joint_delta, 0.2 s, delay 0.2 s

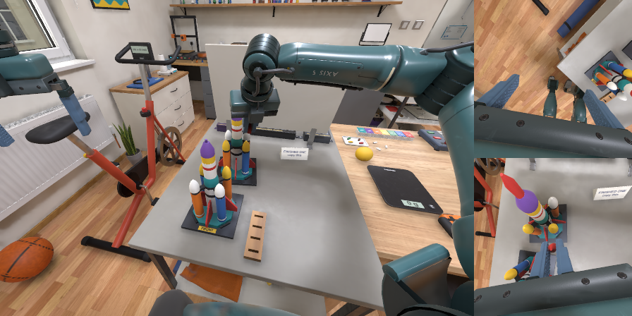R joints 113 43 -100 102 -96 83 70, 537 -198 240, 42 -8 -90, -19 -98 0, 12. L joints 120 39 -97 83 -68 105 -135, 486 218 324, 0 0 -100, 0 -100 0, 110. Torso joints 327. Base. Camera 112 -26 488, 75 -24 -62, -30 -95 0

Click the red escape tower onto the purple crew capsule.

R557402545526576547557488 L501499500499500501500500 T499 B500500500
